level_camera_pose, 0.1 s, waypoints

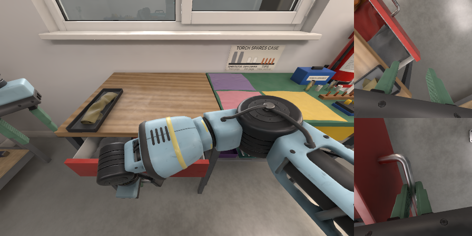R -129 453 171, 0 98 20, 0 20 -98, 12. L -355 236 207, 8 100 0, -76 6 -64, 50. Base. Head 0 42. Camera 1145, 0 67 74, 100 0 0
R468613293500598520500520402012 L411559302508600500424506436050 B500500500 E500500

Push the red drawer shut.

R468613298501596526498526404006 L411559302508600499424506435050 E500503
